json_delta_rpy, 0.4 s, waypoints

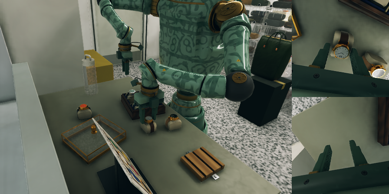R 318 -181 113, -1 0 -100, 17 99 0, 41. L 408 200 59, 1 0 -100, -100 0 -1, 45. Base. Camera 782 761 539, -47 -73 -49, -85 52 3

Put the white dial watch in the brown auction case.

{"right": {"position": {"x": 0.1, "y": 0.0, "z": 0.0}}, "left": {"position": {"x": 0.2, "y": -0.1, "z": 0.2}, "grip": 0.36}, "base": {"forward": -0.1, "left": -0.2, "turn_left": 0.0}}
